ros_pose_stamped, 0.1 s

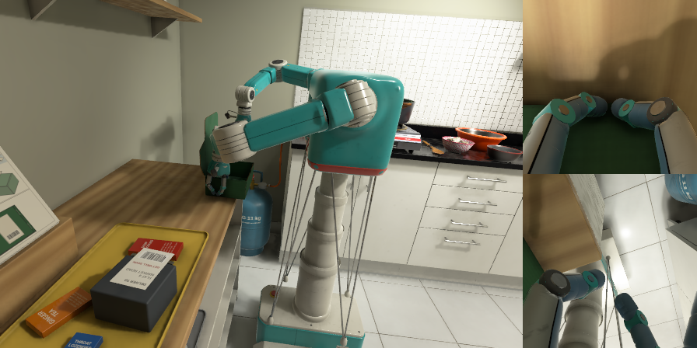R 397 -251 933, 0 -2 -100, -90 -44 1, 16, tips 0 -15 123, 95 0 110, 0 15 123, -95 0 110. L 438 83 824, 8 3 -100, 69 72 8, 9, tips 0 11 122, 12 0 123, 0 -11 123, -12 0 123. Base. Camera 201 1055 1303, 7 -93 -37, -99 -10 7
right_pose: {position: {x: 0.3972, y: -0.2514, z: 0.9334}, orientation: {x: 0.849, y: -0.528, z: 0.003, w: 0.008}}
right_gripper: {position: 0.0162}
right_thumb: {thumb_x: 0.0000, thumb_y: -0.0146, thumb_z: 0.1232}
right_index: {index_x: 0.0952, index_y: 0.0000, index_z: 0.1095}
right_middle: {middle_x: 0.0000, middle_y: 0.0150, middle_z: 0.1231}
right_ring: {ring_x: -0.0949, ring_y: 0.0000, ring_z: 0.1098}
left_pose: {position: {x: 0.4375, y: 0.0829, z: 0.8238}, orientation: {x: 0.374, y: 0.927, z: 0.028, w: 0.033}}
left_gripper: {position: 0.0092}
left_thumb: {thumb_x: 0.0000, thumb_y: 0.0114, thumb_z: 0.1222}
left_index: {index_x: 0.0124, index_y: 0.0000, index_z: 0.1231}
left_middle: {middle_x: 0.0000, middle_y: -0.0112, middle_z: 0.1225}
left_ring: {ring_x: -0.0117, ring_y: 0.0000, ring_z: 0.1230}
base: {forward: 0.0000, left: 0.0000, turn_left: 0.000}

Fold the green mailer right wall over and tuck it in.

right_pose: {position: {x: 0.4309, y: -0.2665, z: 0.9340}, orientation: {x: 0.802, y: -0.596, z: 0.014, w: 0.018}}
right_gripper: {position: 0.0025}
right_thumb: {thumb_x: 0.0000, thumb_y: -0.0066, thumb_z: 0.1192}
right_index: {index_x: 0.0952, index_y: 0.0000, index_z: 0.1085}
right_middle: {middle_x: 0.0000, middle_y: 0.0030, middle_z: 0.1171}
right_ring: {ring_x: -0.0949, ring_y: 0.0000, ring_z: 0.1088}
left_pose: {position: {x: 0.4375, y: 0.0829, z: 0.8239}, orientation: {x: 0.373, y: 0.927, z: 0.031, w: 0.033}}
left_gripper: {position: 0.0006}
left_thumb: {thumb_x: 0.0020, thumb_y: -0.0136, thumb_z: 0.1042}
left_index: {index_x: -0.0156, index_y: -0.0010, index_z: 0.1041}
left_middle: {middle_x: 0.0050, middle_y: 0.0228, middle_z: 0.0935}
left_ring: {ring_x: 0.0143, ring_y: -0.0020, ring_z: 0.1060}
base: {forward: 0.0000, left: 0.0000, turn_left: 0.001}
